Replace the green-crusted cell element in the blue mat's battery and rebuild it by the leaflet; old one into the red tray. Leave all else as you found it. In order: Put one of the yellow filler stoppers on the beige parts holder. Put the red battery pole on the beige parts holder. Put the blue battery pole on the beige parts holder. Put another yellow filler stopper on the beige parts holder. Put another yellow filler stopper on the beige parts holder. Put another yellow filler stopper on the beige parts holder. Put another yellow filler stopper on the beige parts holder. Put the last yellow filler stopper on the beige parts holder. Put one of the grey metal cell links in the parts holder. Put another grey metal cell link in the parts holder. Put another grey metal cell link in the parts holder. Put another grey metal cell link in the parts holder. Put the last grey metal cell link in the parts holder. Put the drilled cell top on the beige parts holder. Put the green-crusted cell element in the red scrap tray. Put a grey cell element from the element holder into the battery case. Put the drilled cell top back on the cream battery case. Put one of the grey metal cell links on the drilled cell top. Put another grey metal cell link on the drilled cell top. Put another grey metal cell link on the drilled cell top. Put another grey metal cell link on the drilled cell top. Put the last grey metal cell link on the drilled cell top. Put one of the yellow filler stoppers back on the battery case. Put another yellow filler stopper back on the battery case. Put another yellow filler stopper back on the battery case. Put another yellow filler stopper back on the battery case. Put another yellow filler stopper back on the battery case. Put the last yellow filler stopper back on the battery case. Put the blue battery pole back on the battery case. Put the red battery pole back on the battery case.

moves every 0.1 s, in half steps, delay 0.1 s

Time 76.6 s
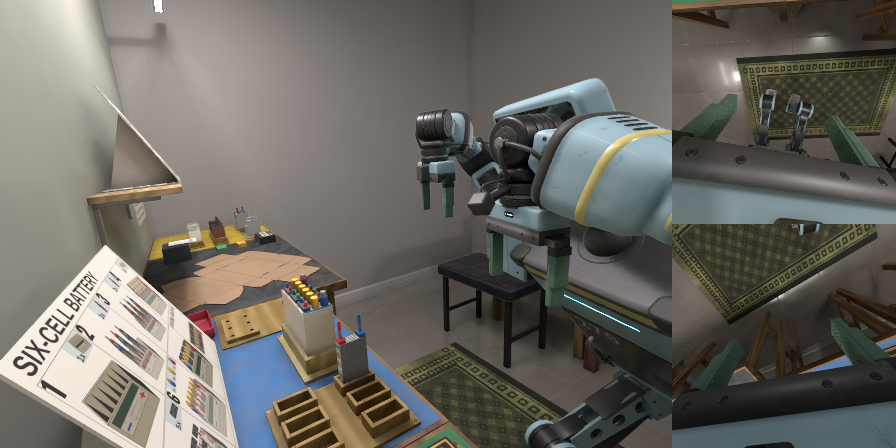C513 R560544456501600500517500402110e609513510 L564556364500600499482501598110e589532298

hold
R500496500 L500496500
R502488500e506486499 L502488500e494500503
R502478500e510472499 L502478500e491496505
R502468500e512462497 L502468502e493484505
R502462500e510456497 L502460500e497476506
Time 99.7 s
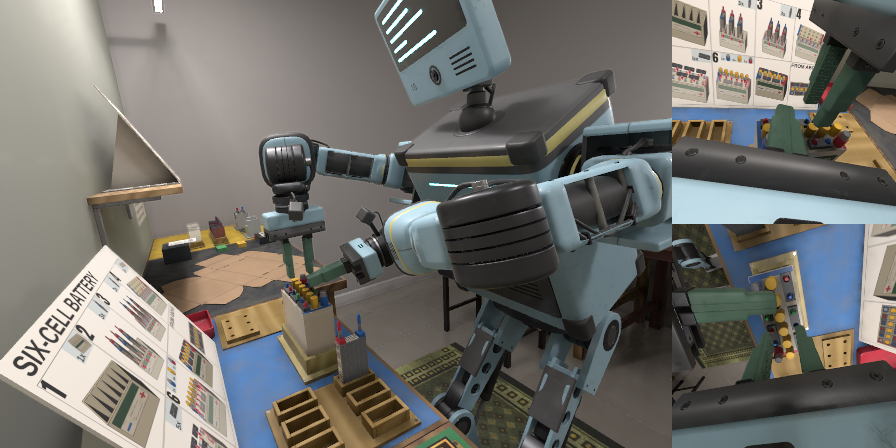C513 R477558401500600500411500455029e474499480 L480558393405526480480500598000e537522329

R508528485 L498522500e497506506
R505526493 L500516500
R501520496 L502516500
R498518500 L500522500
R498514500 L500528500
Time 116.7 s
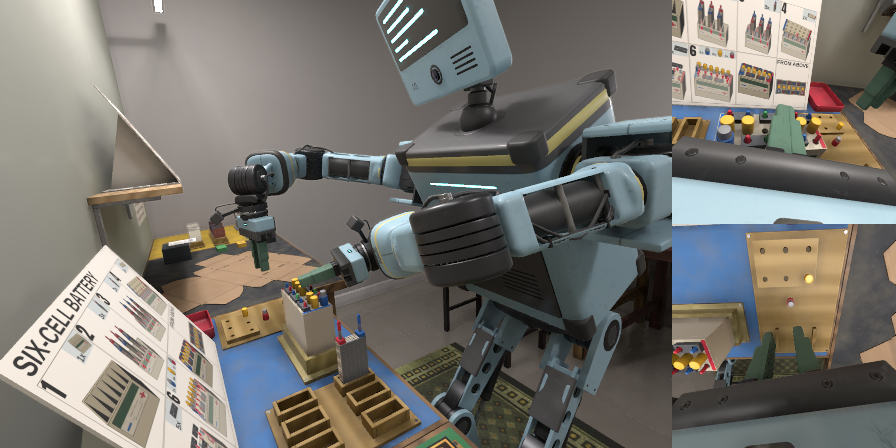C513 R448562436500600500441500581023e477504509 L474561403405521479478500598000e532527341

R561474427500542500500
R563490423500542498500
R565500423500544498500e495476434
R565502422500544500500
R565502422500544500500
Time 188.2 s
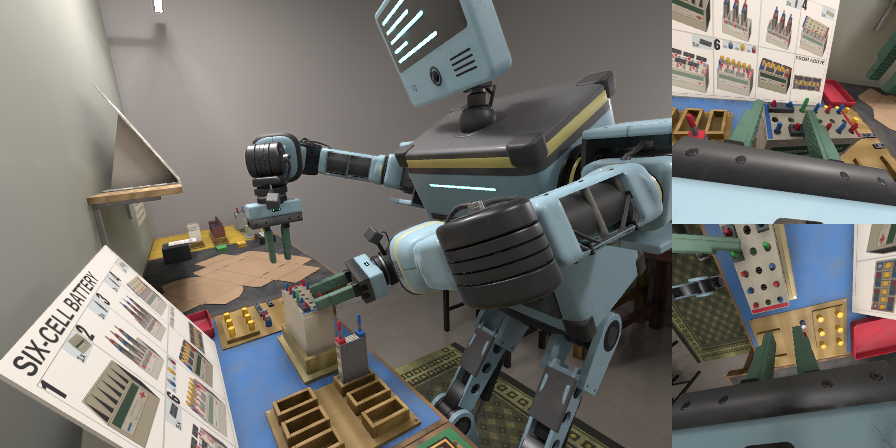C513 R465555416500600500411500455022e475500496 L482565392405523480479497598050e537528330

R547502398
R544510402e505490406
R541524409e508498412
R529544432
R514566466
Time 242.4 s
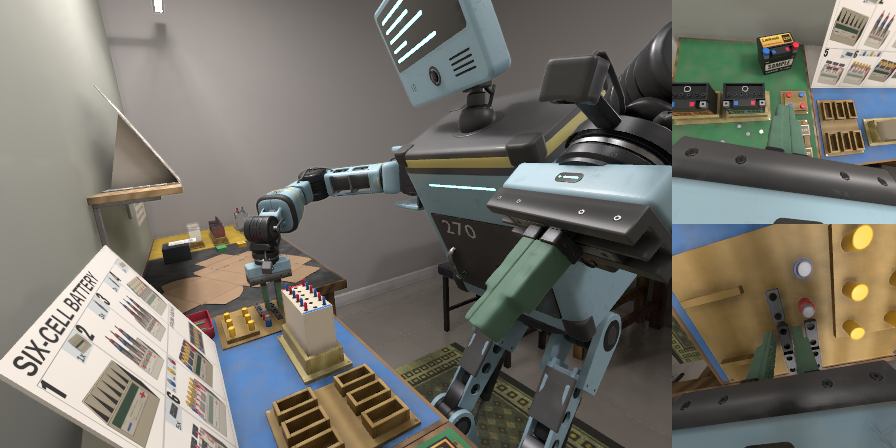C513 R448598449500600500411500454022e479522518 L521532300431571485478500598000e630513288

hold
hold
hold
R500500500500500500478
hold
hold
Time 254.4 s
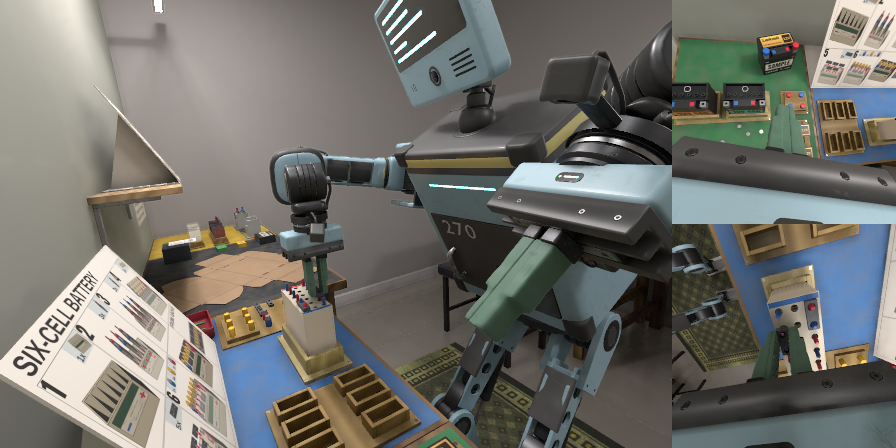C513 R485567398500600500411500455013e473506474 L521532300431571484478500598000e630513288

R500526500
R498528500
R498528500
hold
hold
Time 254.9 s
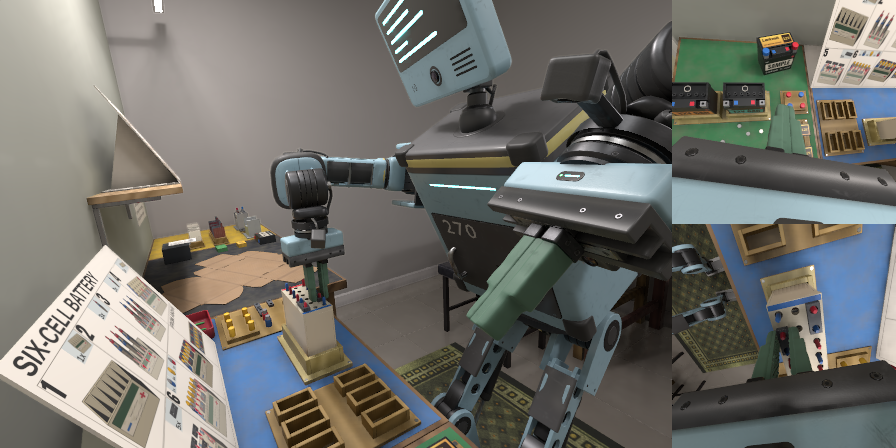C513 R485569397500600500411500454013e473508474 L522532301431571484478500598000e630513288

R498516500
R500508500
R500506500
hold
hold
R500506500500500500510
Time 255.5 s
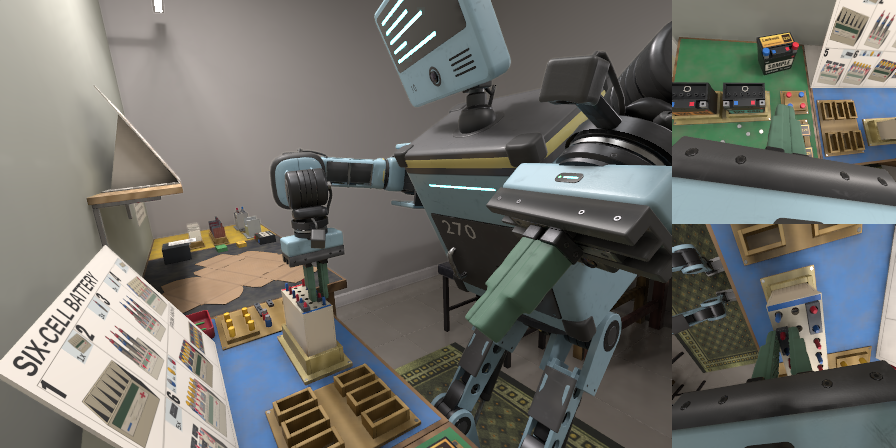C513 R485569397500600500411500455013e473508474 L521532300431571484478500598000e630513288

R500506500500500500509
hold
hold
R500490500
R500466500
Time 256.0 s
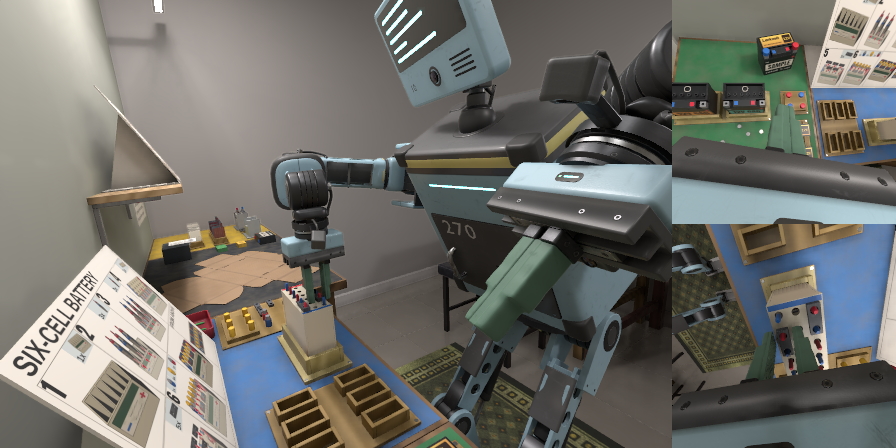C513 R485569398500600500411500455022e473508474 L521532300431571484478500598000e630513288

R490456515
R473468542e501480545
R457486568
R446494582
R443500588
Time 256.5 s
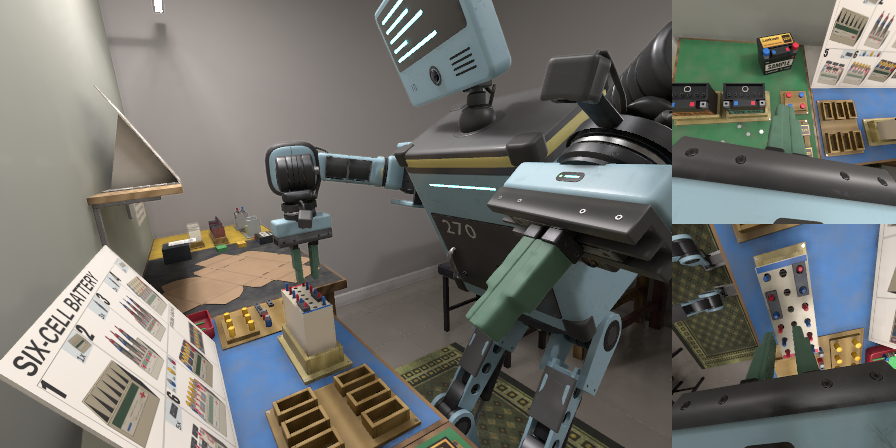C513 R476562410500600500411500455022e473505488 L521532300431571485478500598000e630513288

R443500590
R443500590e515506583
R441500590e519506580
R441500590e522510575
R443502590500500500500e523512569
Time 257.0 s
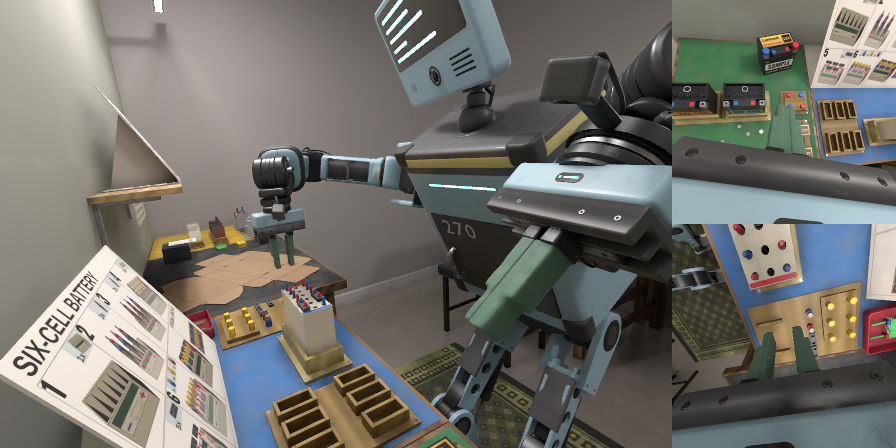C513 R462562432500600500411500455022e476507507 L521532300431571485478500598000e630513288

R443510588e524514563
R444524584e524518554
R450544573
R460568558
R473590542
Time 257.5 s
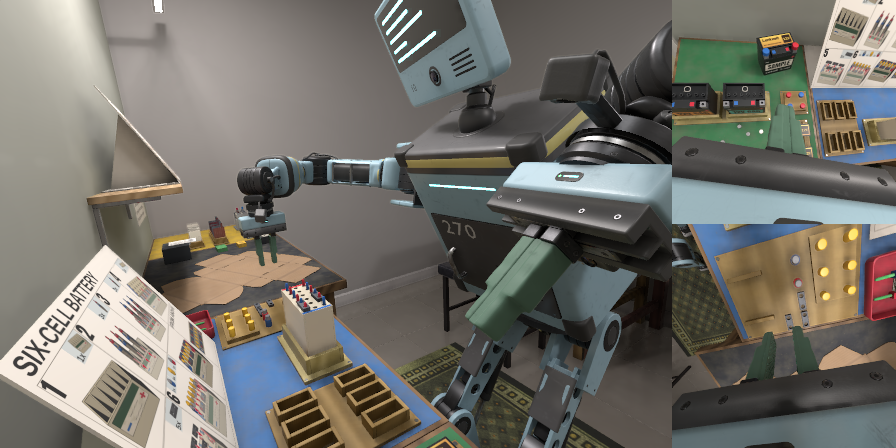C513 R447569454500600500411500455022e482512523 L521532300431571485478500598000e630513288

R484600524
R492594511
R497578504e497520495
R500552500
R500522498
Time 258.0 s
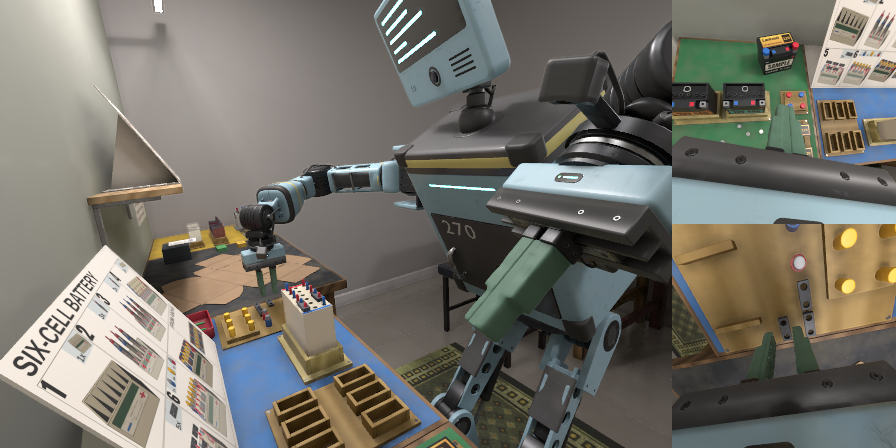C513 R444592459500600500411500454022e483520525 L521532300431571485478500598000e630513288

hold
hold
R498512500
R498524500
R500528500
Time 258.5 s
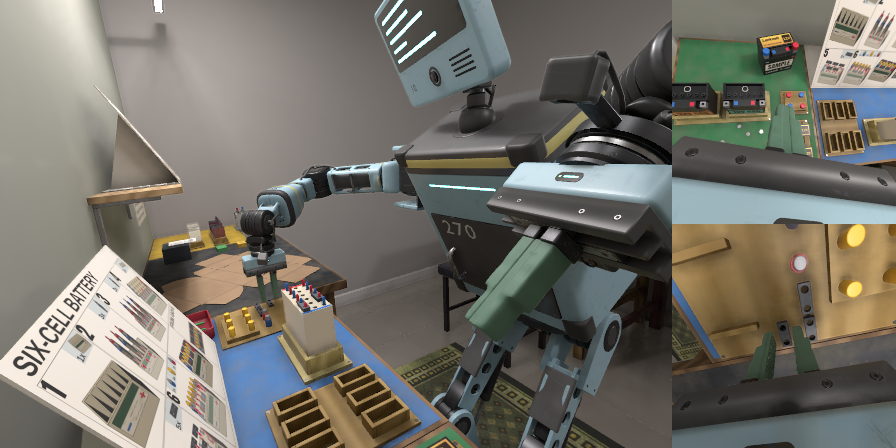C513 R444596458500600500411500454022e482522524 L521532300431571485478500598000e630513288

R500520500
R500510500
hold
hold
R500500500500500500478
hold
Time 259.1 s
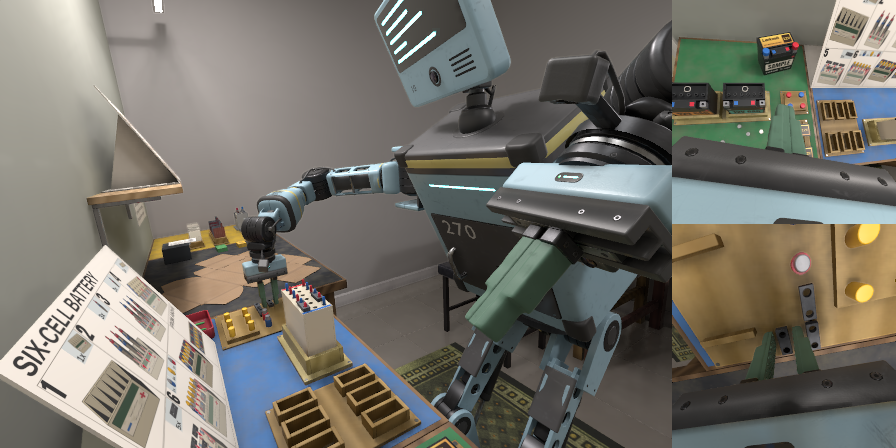C513 R444599458500600500411500454022e482523523 L521532300431571485478500598000e630513288

hold
hold
R500484500
R500456500
R500426498
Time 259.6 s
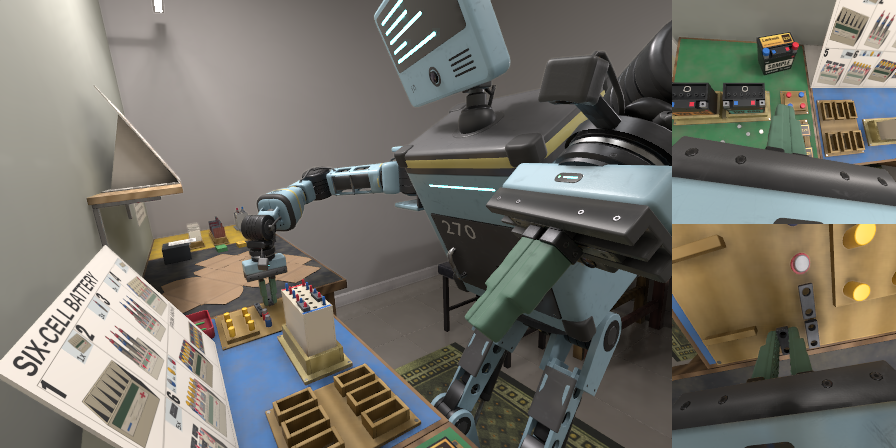C513 R444597458500600500411500454013e482523523 L521532300431571485478500598000e630513288

R503404496
R506394489e502458500
R512396478
R521406459500498498500
R531426436
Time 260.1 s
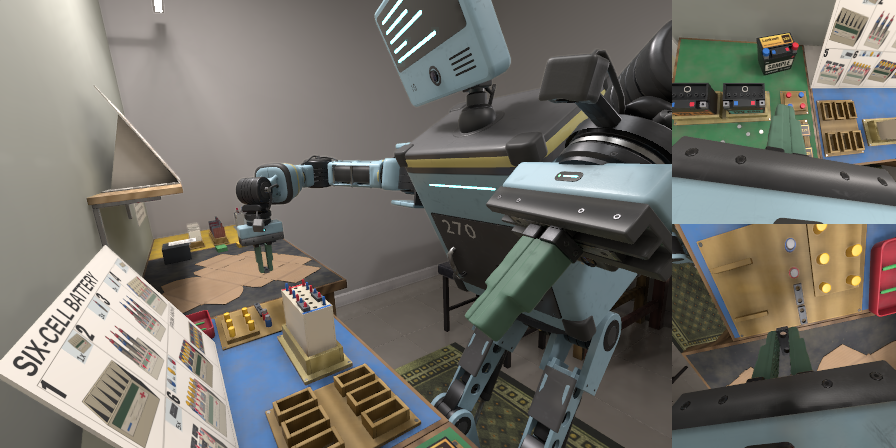C513 R445570455499600500411499454013e483514524 L521532300431571484478500598000e630513288

R540448417
R545474408
R546492404e473482427
R547498400500500500500e476482421
R547500400e479486418
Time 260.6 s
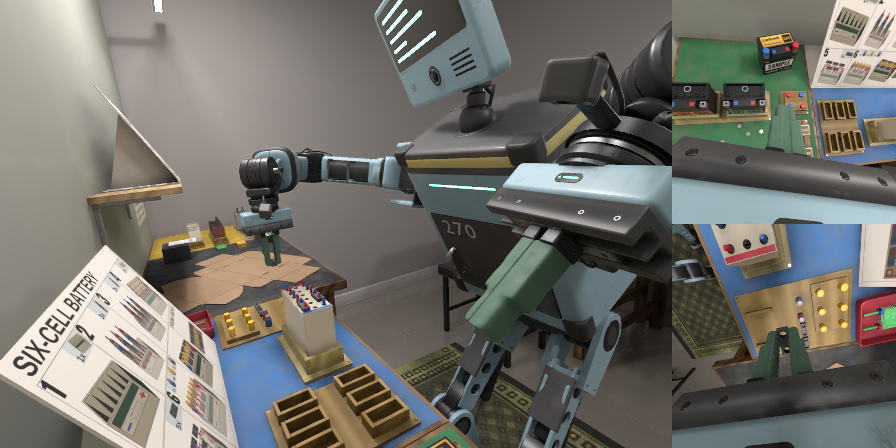C513 R457561432500600500411500454013e477508509 L521532300431571484478500598000e630513288

R549500401
R548500403
R546500402
R540506413500500500500
R533512434
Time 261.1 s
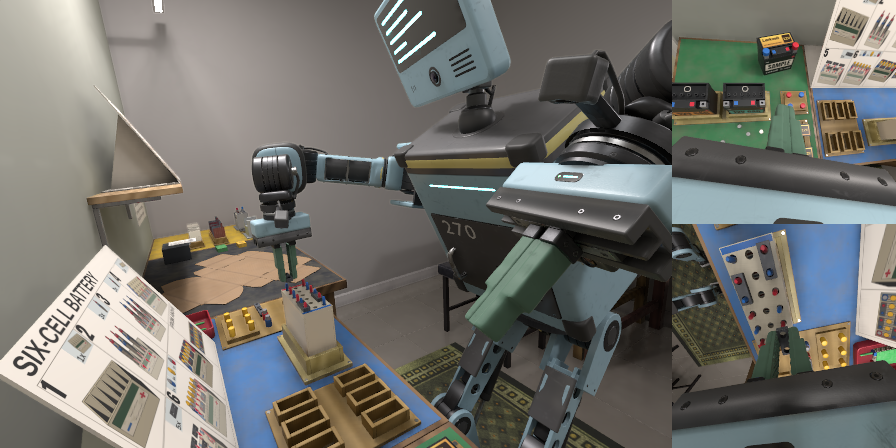C513 R470561405500600500411500454013e473505485 L521532300431571484478500598000e630513288

R519514460
R507508485
hold
hold
R500500500
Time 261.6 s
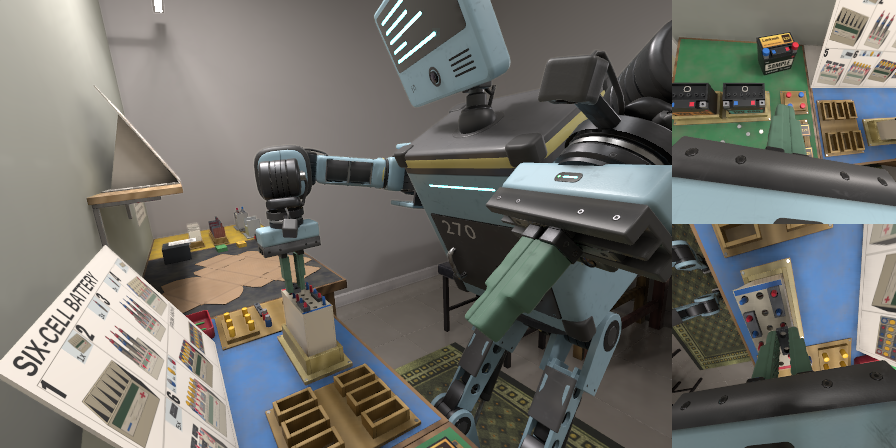C513 R474563398500600500411500454013e473506476 L521532300431571485478500598000e630513288

R500504500
R500514502
R500516502
hold
hold
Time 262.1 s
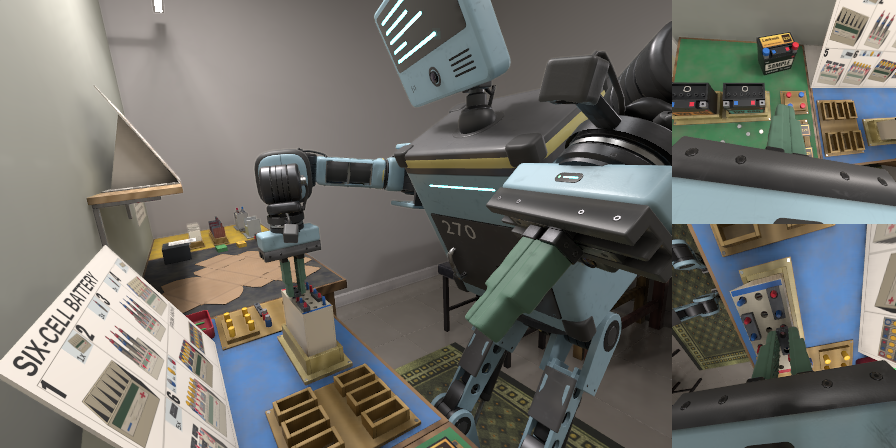C513 R474566398500600500411500454013e473507476 L521532300431571485478500598000e630513288

hold
R500508500
R500518500
R500524500e500502502
R500530502e499508496
R498530502e498512498
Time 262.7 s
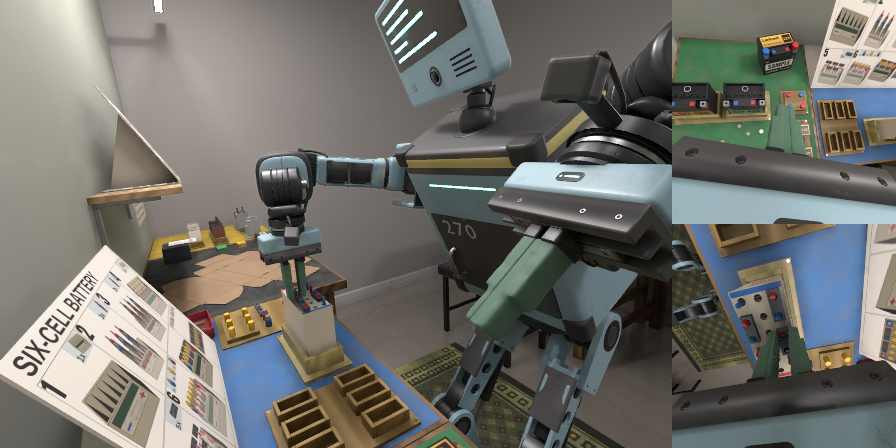C513 R474567398500600500411500454013e473508476 L521532300431571484478500598000e630513288

R498532502
hold
hold
R500516502
R500508502
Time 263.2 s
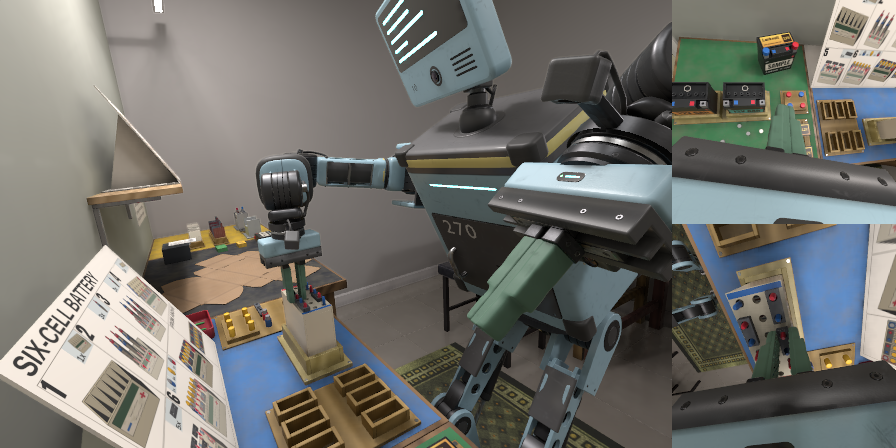C513 R474569398500600499411500454013e472508476 L521532300431571485478500598000e630513288

R500506502
hold
hold
hold
R500506500502500500510
R500506500502500500509
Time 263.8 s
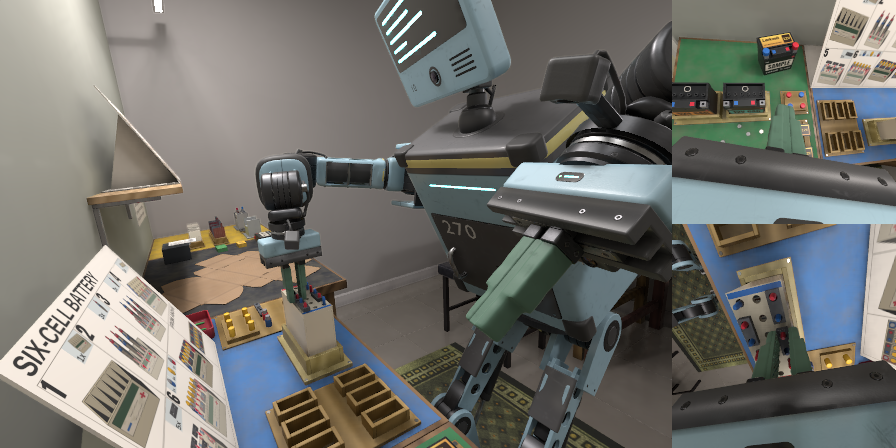C513 R474569398500600500411500454021e472508476 L521532300431571484478500598000e630513288

hold
hold
R498498500
R498478500
R497458504
R484462526
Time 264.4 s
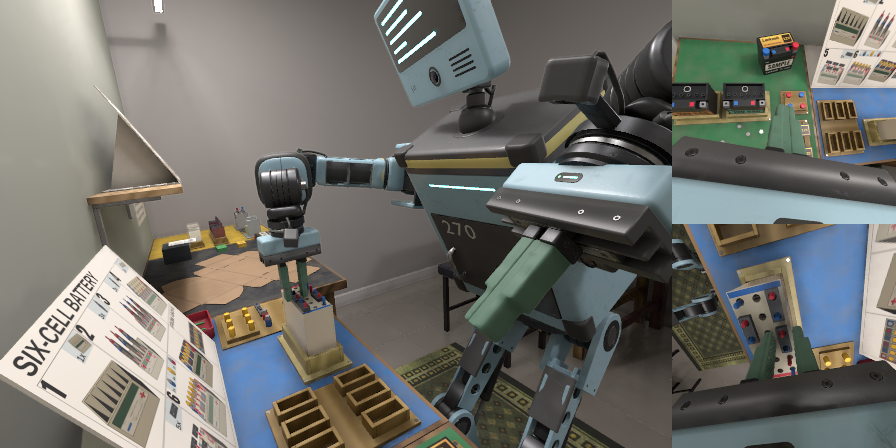C513 R473566398500600500411500454022e473508476 L521532300431571485478500598000e630513288

R465478551
R452490571
R446496582
R443500586e507502580
R444502584
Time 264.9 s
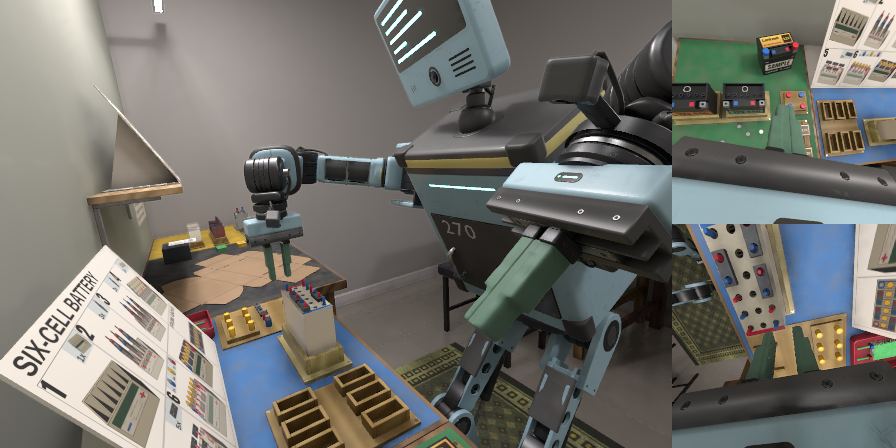C513 R462562415500600500411500454022e473506490 L521532300431571485478500598000e630513288

R444500582500500500500
R442506584
R444520580
R449538575
R458562560e512524540
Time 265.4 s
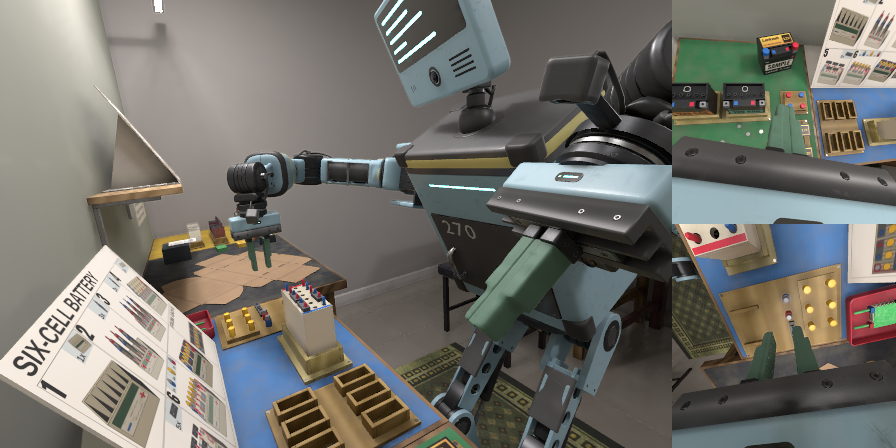C513 R447565437500600500411500454022e476509507 L521532300431571485478500598000e630513288

R471582544e506528523
R481594527e502536512
R490596515e499538504
R497586506e498532498
R498562500
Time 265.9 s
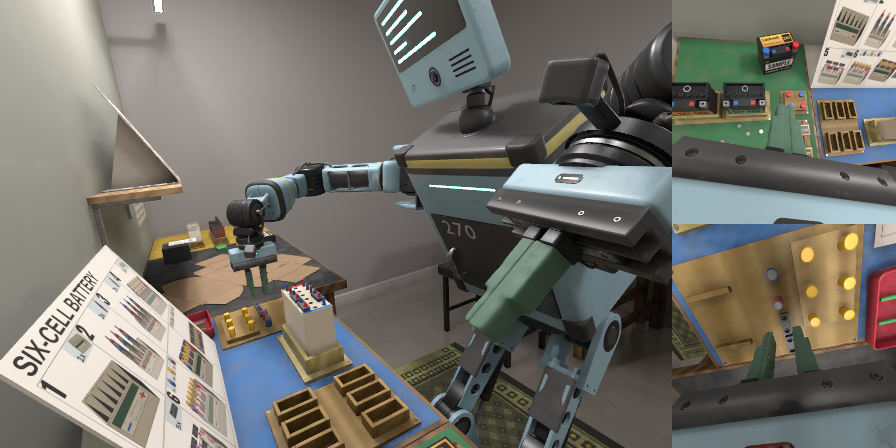C513 R441588446500600500411500454022e477518513 L521532300431571485478500598000e630513288

R498534500
R500512500
hold
hold
R500512500500502500500
R500524500
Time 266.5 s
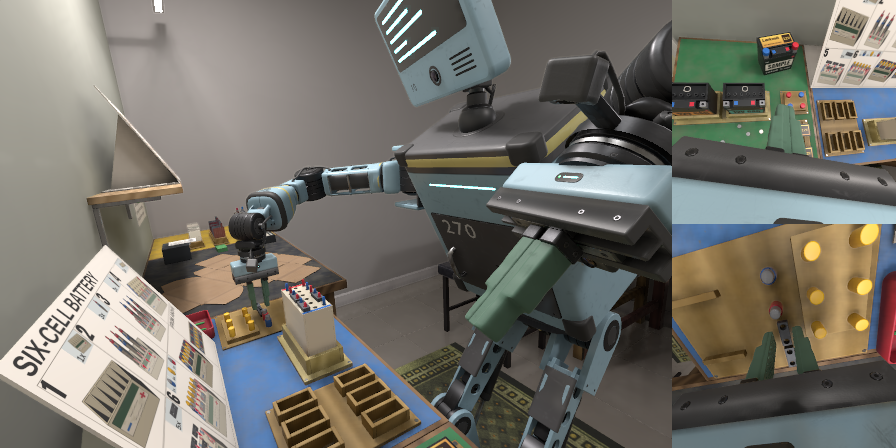C513 R441594445500600500411500454022e477521512 L521532300431571485478500598000e630513288

R500528500500502500500
R500520498
R500510500
hold
R500500500
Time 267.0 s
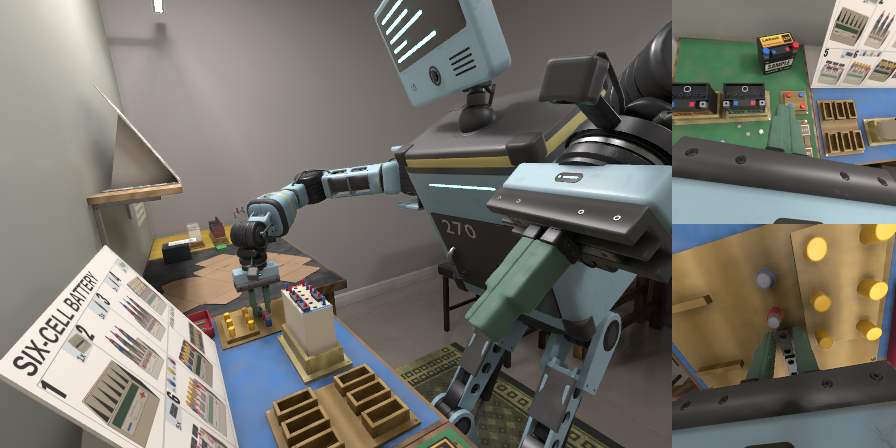C513 R441599445500600500411500455022e477524511 L521532300431571485478500598000e630513288

hold
R500500500500500500478
hold
hold
hold
R500496500
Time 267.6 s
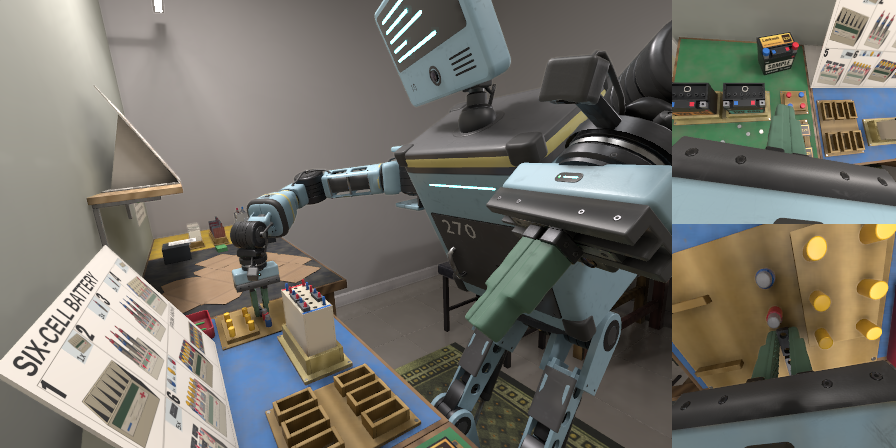C513 R441599445500600500411500455013e477524512 L521532300431571485478500598000e630513288

R500470500
R500440500
R502414498
R505400495
R512394486e502456500
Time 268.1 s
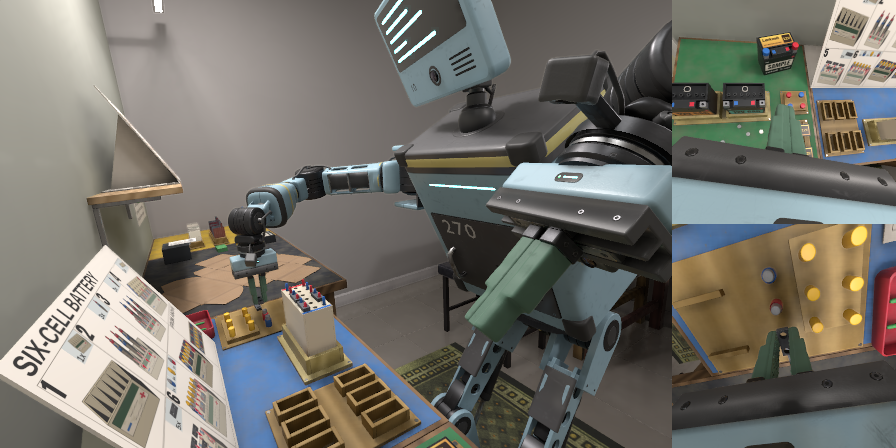C513 R441588445500600500411500455013e477519513 L521532300431571485478500598000e630513288

R524398478500498498500e501454494
R541416460e497460481
R556434442
R568462432
R573484425
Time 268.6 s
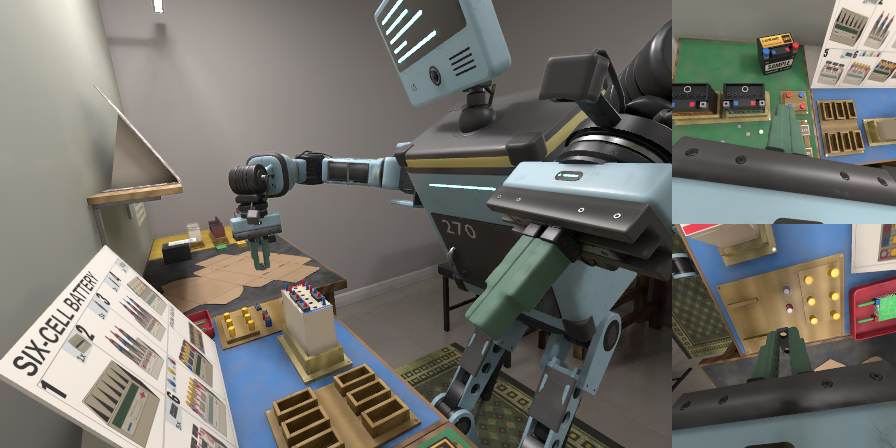C513 R449563437500600500411500454013e477509510 L521532300431571484478500598000e630513288

R575496423
R575498423e487484441
R575500423
R573502425
R561510439
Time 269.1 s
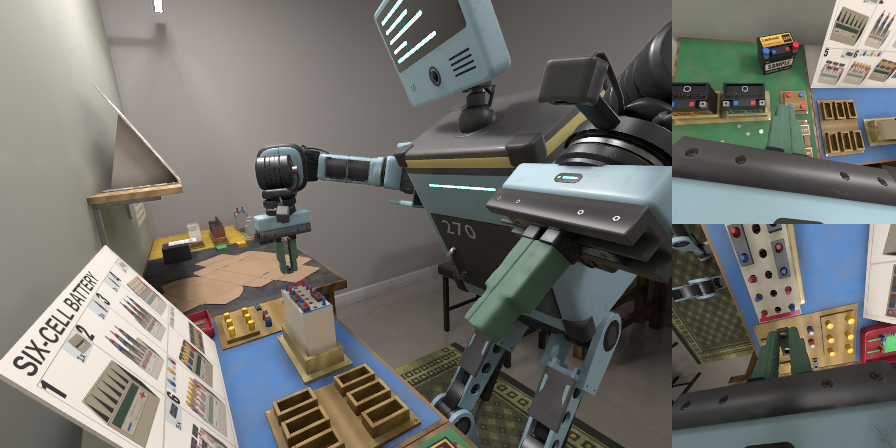C513 R470561417500600500411500454013e474505494 L521532300431571484478500598000e630513288

R541514458
R521512481
hold
R500500500
hold
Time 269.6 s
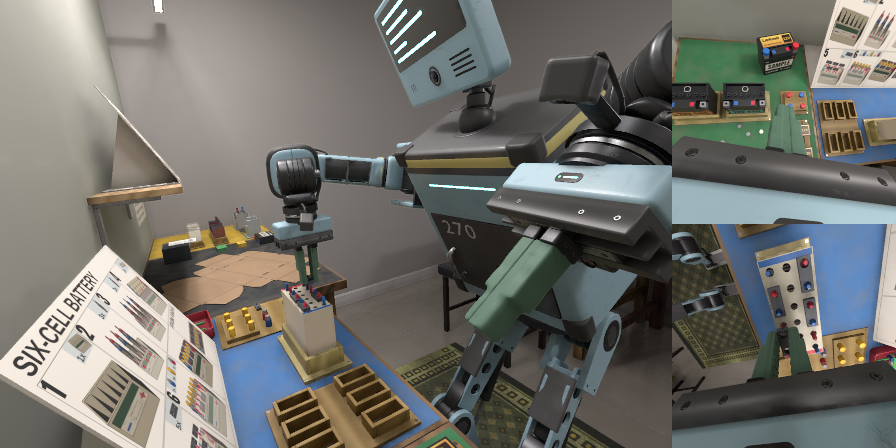C513 R480563407500600500411500454013e473506485 L521532300431571485478500598000e630513288

hold
R498506500
R498510500
R500512500
R500510500
